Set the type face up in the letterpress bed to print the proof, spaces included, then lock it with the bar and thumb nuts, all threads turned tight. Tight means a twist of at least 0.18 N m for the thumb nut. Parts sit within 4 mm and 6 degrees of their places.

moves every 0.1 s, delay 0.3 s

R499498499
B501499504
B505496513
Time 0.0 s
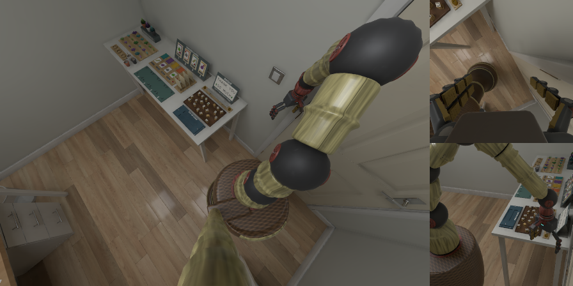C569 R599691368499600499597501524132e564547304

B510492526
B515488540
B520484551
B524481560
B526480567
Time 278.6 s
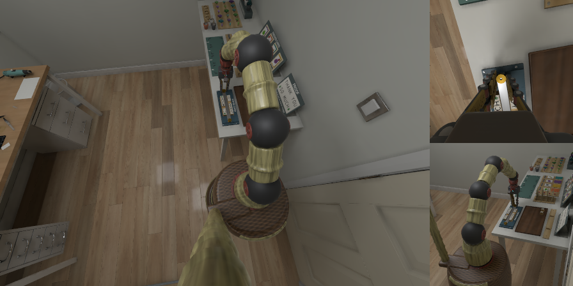C569 R513708432501600500599499490023e526578346

R500498499501559501500
R500498499500560501500
R500498499500560501500
R500498499501559500500
R500498499501559500500
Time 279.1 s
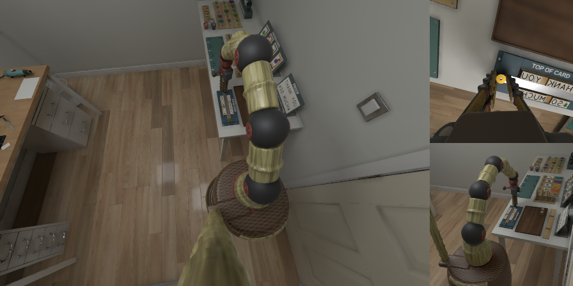C569 R513708432501600500534499406023e526578346

R500498499501559501500
R500498499500559501500
R500498499500555500500
R501498499500535500500
hold
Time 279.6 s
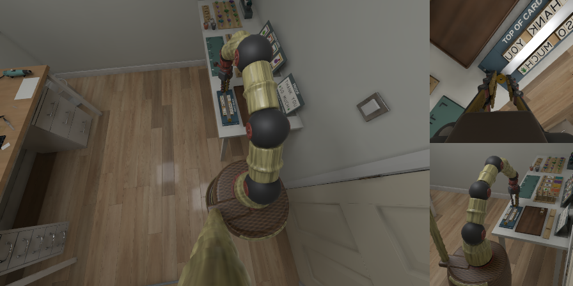C569 R512708432500600500430500429023e526578346

R501498499500502500500
hold
hold
R501498499500500500510
R501498499500500500507
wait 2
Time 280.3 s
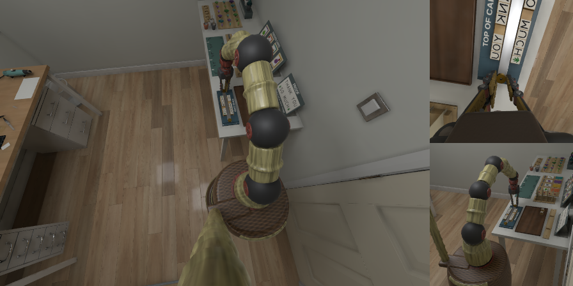C569 R512708432500600500407500464023e526578346

R500498499
hold
R500498499500496500500
R501498499500475500500
R501498499500452500500
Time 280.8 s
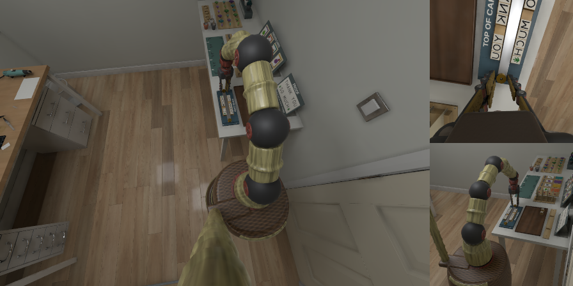C569 R512708432500600499407500464030e526578346

R501499499500443500500
R500499499500441500500
R500498499500440500500
R501498499500441500500
R501498499500441500500
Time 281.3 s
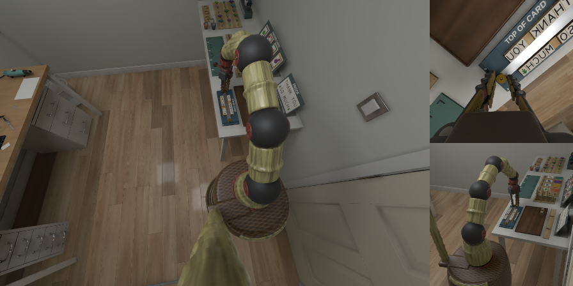C569 R512708432500600499452500412030e526578346

R501498499500441500500
R501498499500441499500
R501498499501441499500
R500499499500440500500
R501498499500440500500
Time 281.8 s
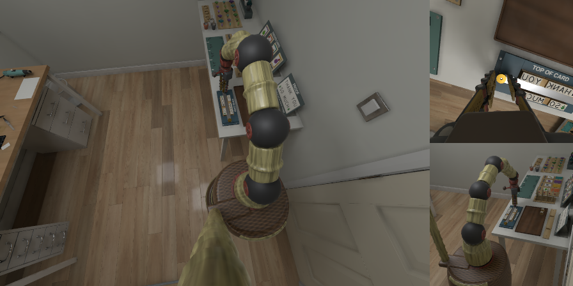C569 R513708432500600500558500419030e526578346

R501498499500441500500
R500498499500441499500
R500499499500441499500
R500499499500441500500
R501498499500441500500
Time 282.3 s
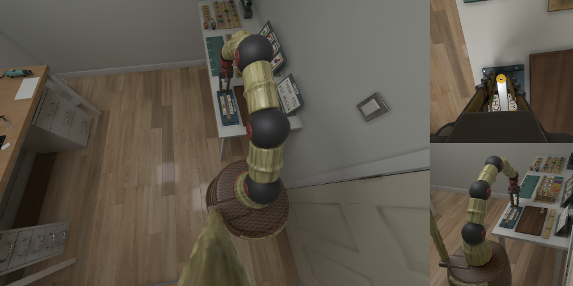C569 R513708432500600500598500517030e526578346

R501498499500441500500
R500498499500440499500
R500498499500440499500
R500498499500441500500
R500498499500441500500
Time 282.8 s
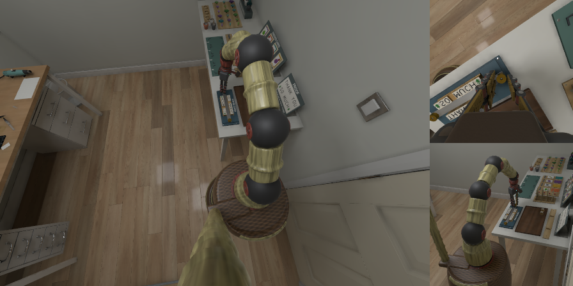C569 R512708432500600500527500596030e527578346

R501498499500441500500
R501498499500441500500
R500499499500441500500
R500499499501445500500
R500498499501465500500
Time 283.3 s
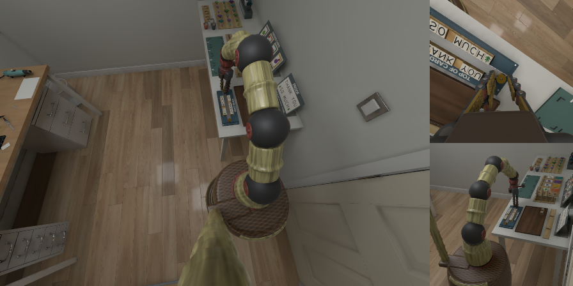C569 R512708432500600499425500566030e526578346

hold
hold
R501499499500500500500
hold
hold
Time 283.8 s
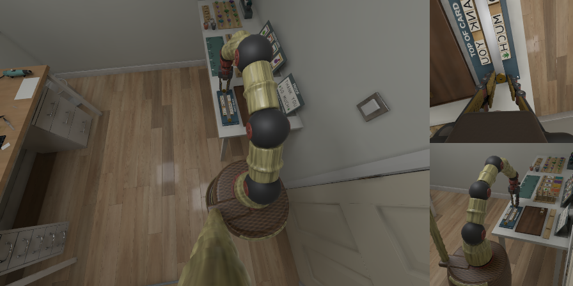C569 R512708432500600500400500507030e526578346

R500498499500501500488
hold
R500498499500500500500
R501498499
hold
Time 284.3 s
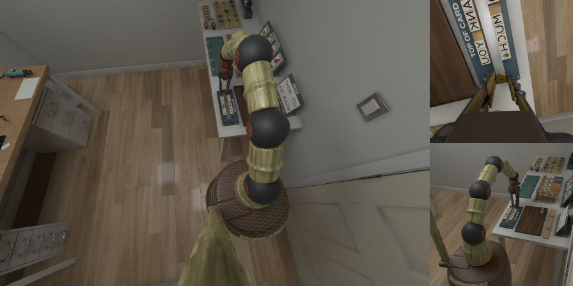C569 R512708432500600500400500508030e526578346

hold
R500498499500504500491
R500498499500525500500
R500498499500547500500
R500498499500557501500
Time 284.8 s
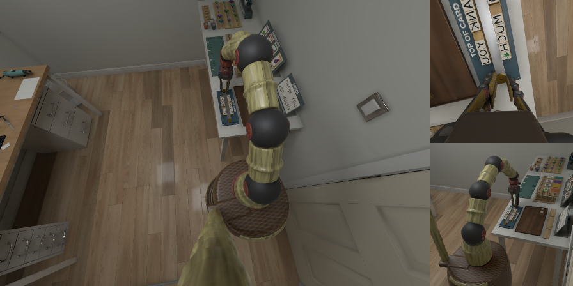C569 R512708432500600500400500508023e526578346

R500498499500559501500
R500498499500559501500
R500498499501559500500
R501498499501560500500
R501498499500560501500
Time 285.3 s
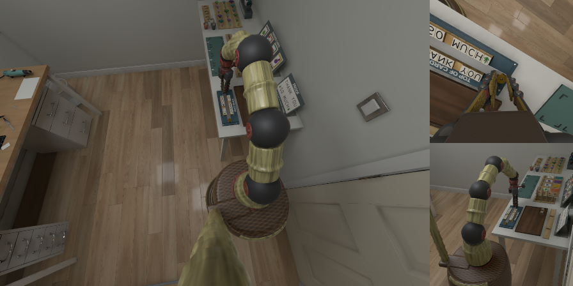C569 R512708432500600500446500584023e526578346

R501498499500559501500
R501498499500559501500
R501498499500559501500
R501498499500559500500
R501498499500560500500
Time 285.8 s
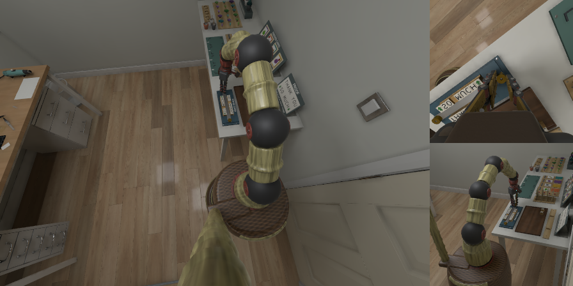C569 R512708432500600500553500585023e526578346

R501498499501560501500
R501498498501559501500
R501498498500559501500
R501498498500559501500
R501498498500560501500
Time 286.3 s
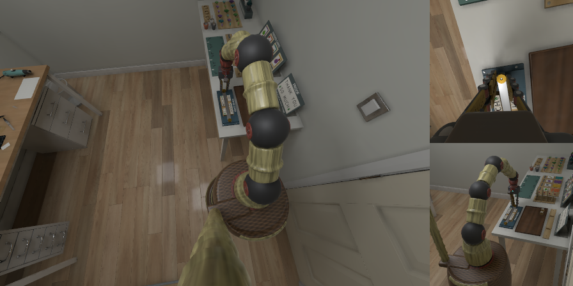C569 R513708432500600500599500489023e526578346

R500498498500560500500
R500498498500559500500
R500498498500559501500
R500498498500559501500
R500498498500559501500
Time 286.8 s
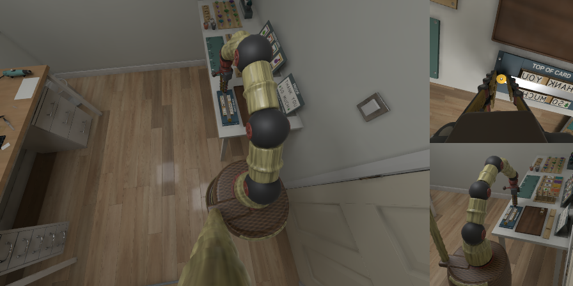C569 R513709432501600500533500406023e526578346

R500498499500559500500
R500498499500560500500
R500498499500556501500
R500498499500534501500
R500498499500512500500
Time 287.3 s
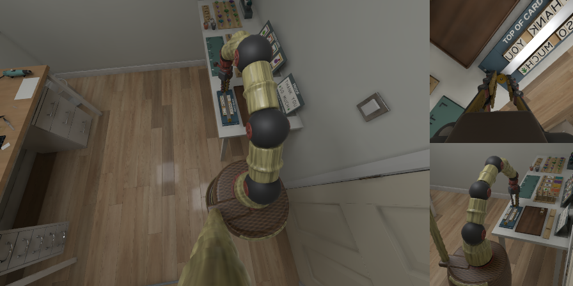C569 R512709432500600499430500429023e526579346

hold
hold
R500498499500500500510
R500498499500500500507
hold
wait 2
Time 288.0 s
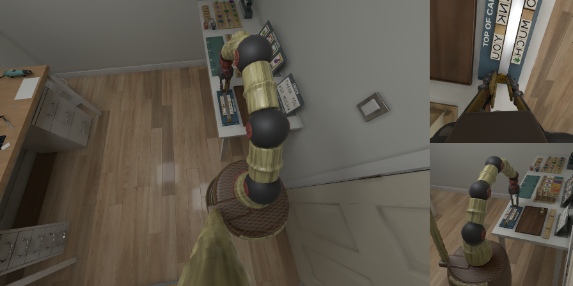C569 R512709432500600499407500464023e526579346

hold
R501499499500496500500
R501498499500475500500
R500498499500453500500
R500498499500443500500
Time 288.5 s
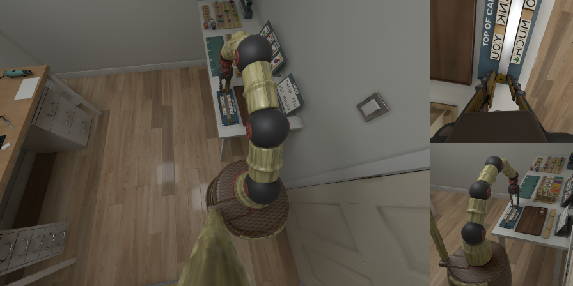C569 R512709432500600499407500464030e526579346

R501499498500441500500
R501498498500440500500
R501498499500440500500
R501498499500441500500
R501499499500441500500
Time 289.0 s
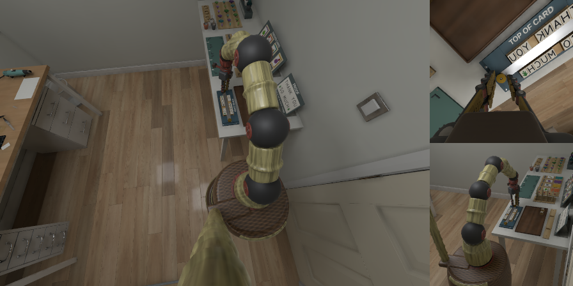C569 R512709432500600499462500408030e526579346

R501498499500441500500
R501498499500441499500
R500498499500441499500
R500498499500440500500
R501498500500440500500
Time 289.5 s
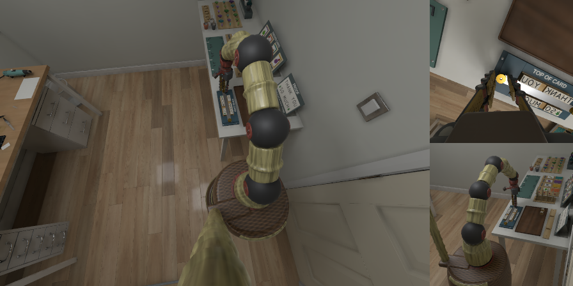C569 R513709432500600500567500426030e526578346

R501498500500441500500
R500499499500441500500
R500499499500441500500
R501498499500441499500
R501498499500441499500
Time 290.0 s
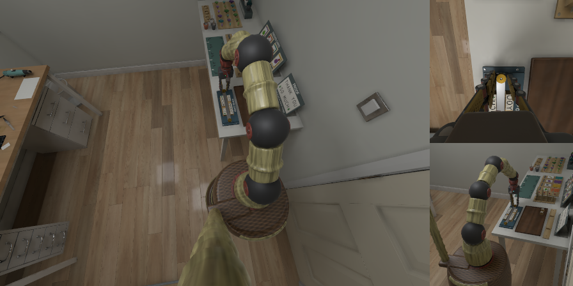C569 R513708432500600500596500528030e526578346

R500498499500441500500
R500498499500440500500
R500498499500440500500
R500498499500441500500
R500499499500441500500
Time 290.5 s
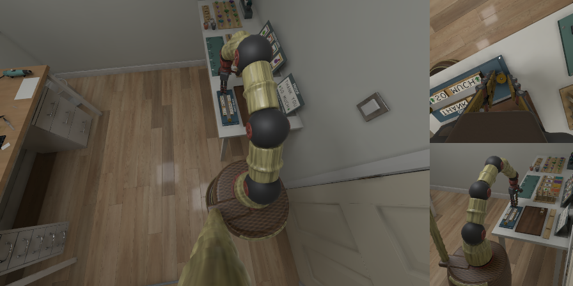C569 R512709432500600500516500599030e526579346

R501499499501441500500
R501498499501441500500
R500497499500445500500
R500498499500465499500
hold
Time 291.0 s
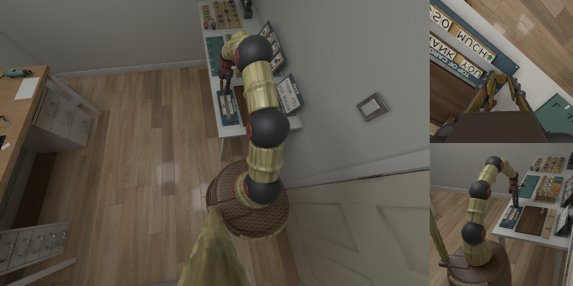C569 R512709432500600500418500557030e527579346

hold
hold
R501498498500500501488
Re499502508
R501498499500500500500
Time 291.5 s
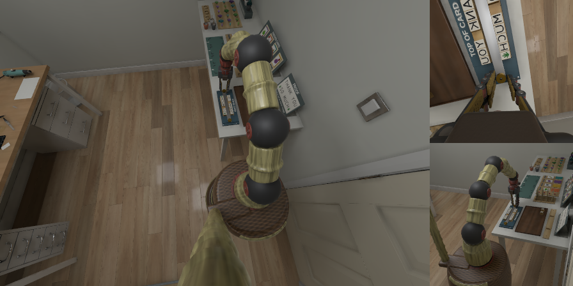C569 R512709432500600500400500508030e526579346

hold
R500499499
hold
hold
R501499499500500500491
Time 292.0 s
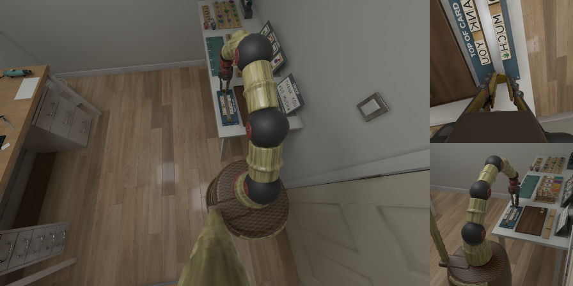C569 R512708432500600500400500507024e526578346

R501499499500514500500
R501499499500537500500
R501499499500553500500
R501499499500559501500
R501499499500560501500
R501499499500559500500
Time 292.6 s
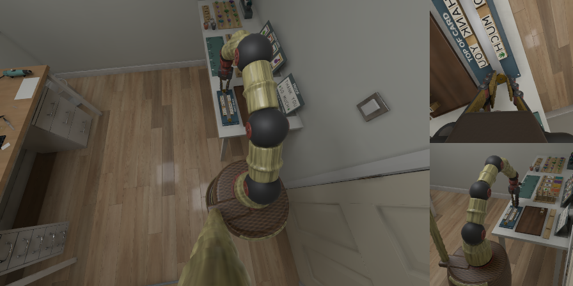C569 R512708432500600500406500533023e526578347

R501499499500559500500
R501499499500559501500
R501499499500559501500
R501499498500560500500
R501499498500560500500
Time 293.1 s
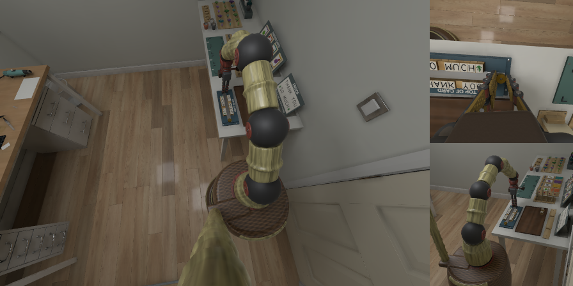C569 R512709432500600500488500599023e526578347

R501499498500559501500
R500499498500559501500
R500499498500559501500
R500499498500559501500
R500499499500560501500
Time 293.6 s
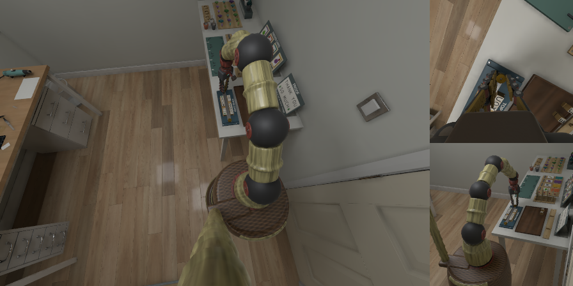C569 R513709432500600500584500554023e526578346

R500499499500560501500
R500499499500559501500
R500499499500559501500
R500499499501559501500
R500499499501559501500
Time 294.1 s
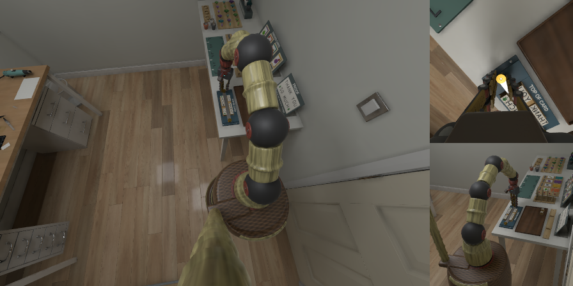C569 R513709432501600500585499447023e526578346

R500499499501560501500
R500499499500560501500
R500498499500559500500
R500498499500559500500
R500498499500559500500
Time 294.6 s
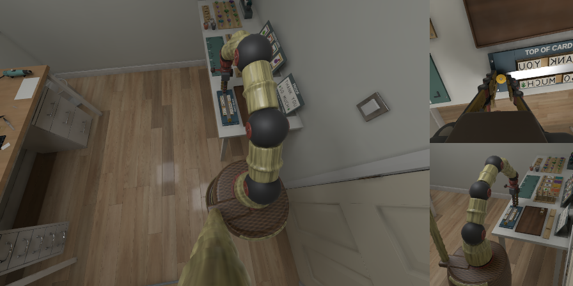C569 R512709432500600500489500401023e526578347

R500498499501546501500
R501498499501523500500
R501498499500506500500
hold
hold
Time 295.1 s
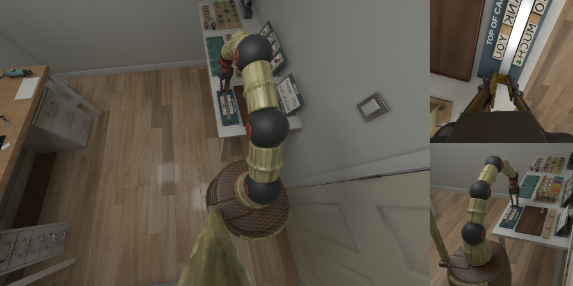C569 R512709432500600500409500459023e526578346

R501498499500500500510
R501498499500500500507
hold
hold
hold
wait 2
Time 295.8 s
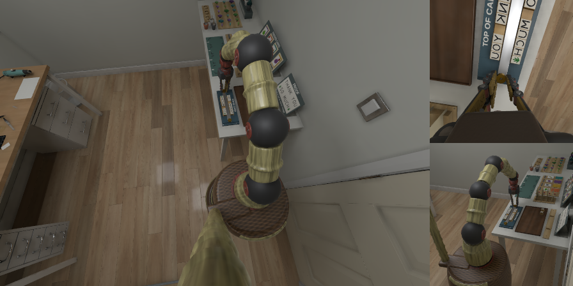C569 R512709432500600500407500464024e526578346

R500499499
R500499499500486500500
R500498499500463500500
R500498499500447500500
R501498499500442500500
R501498499500441500500
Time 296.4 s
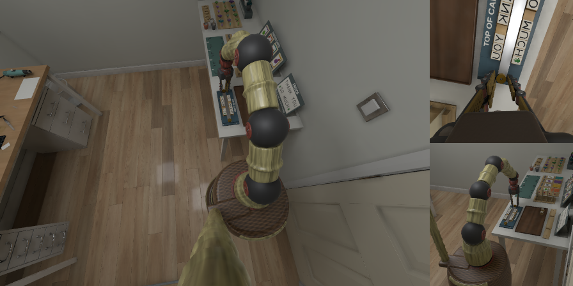C569 R512709432500600500410500457030e526578346

R501498499500441499500
R501498499500441499500
R500499499500441500500
R501499499500441500500
R501498499500441500500
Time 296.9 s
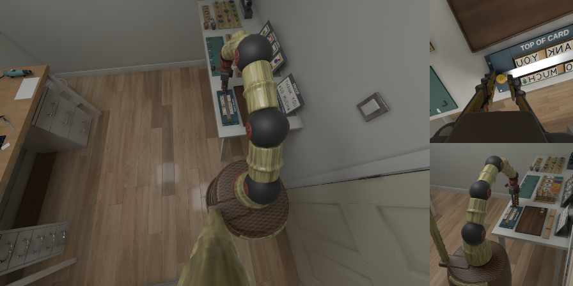C569 R512709432500600500494500400030e526578346

R501498499500441500500
R501498499500441499500
R501498499500441499500
R500498499500441500500
R500499499500442500500
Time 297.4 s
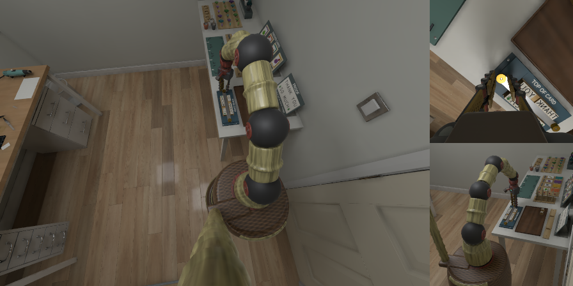C569 R513709432500600500587500451030e526578346

R500499499500442500500
R500498499500441499500
R501498500500441499500
R500498499500454500500
R501498499500478500500
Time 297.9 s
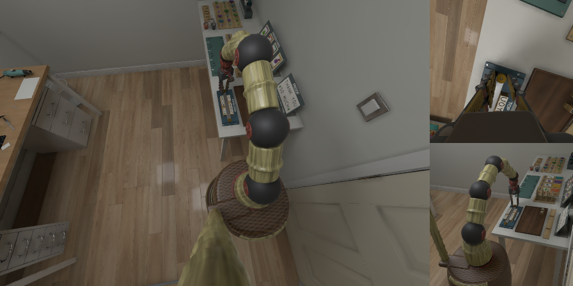C569 R512709432500600500583500556030e526578346

R501498499
hold
hold
R500499499500500500482
hold
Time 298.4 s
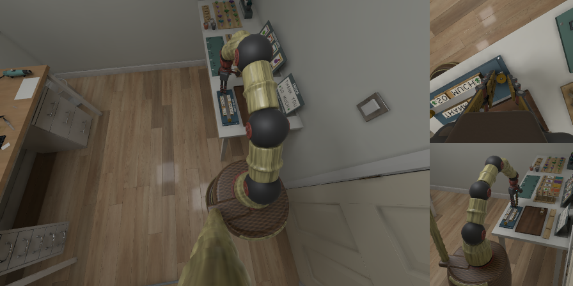C569 R513709432500600500532500595030e526578346

hold
hold
hold
hold
hold
hold
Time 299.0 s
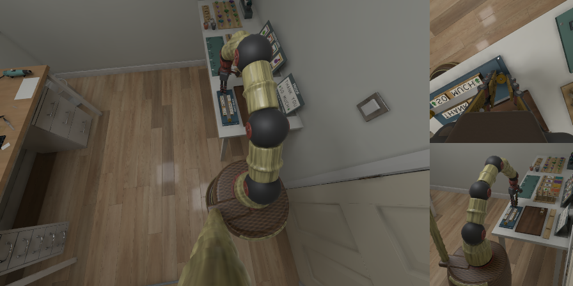C569 R512709432500600500532500595024e526578346

R501498498500513500500
R501498498500537501500
R501498498500554501500
R501498498500559500500
R500498498500560500500
